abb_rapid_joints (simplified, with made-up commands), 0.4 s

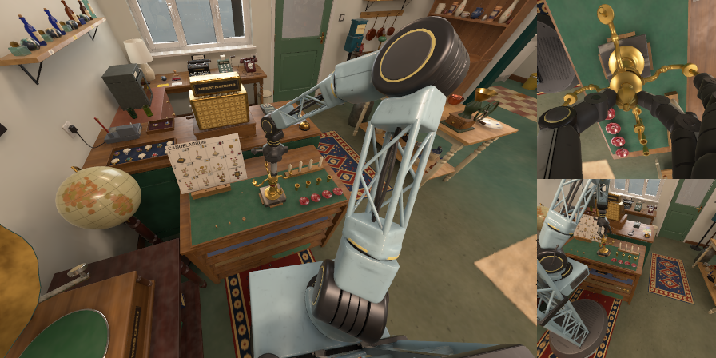R joints 30 35 49 113 -35 49 43, 648 81 240, 0 0 -100, 100 -9 0, 23, tips 0 -24 175, 30 94 176, 0 22 177, -30 95 176. Torso joints 536. Base. Head -8 49. Camera 18 193 910, 65 -9 -75, -14 -99 0
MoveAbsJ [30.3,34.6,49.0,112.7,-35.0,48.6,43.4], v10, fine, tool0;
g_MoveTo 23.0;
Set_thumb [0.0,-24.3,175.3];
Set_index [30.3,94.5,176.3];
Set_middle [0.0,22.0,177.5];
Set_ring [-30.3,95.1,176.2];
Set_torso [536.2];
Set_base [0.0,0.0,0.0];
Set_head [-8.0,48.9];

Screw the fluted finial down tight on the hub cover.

MoveAbsJ [22.6,30.6,38.0,112.5,-25.5,45.8,81.3], v150, fine, tool0;
g_MoveTo 7.6;
Set_thumb [0.0,-9.5,170.1];
Set_index [30.3,94.5,176.2];
Set_middle [0.0,-1.0,168.5];
Set_ring [-30.3,94.6,176.5];
Set_head [-8.1,48.9];
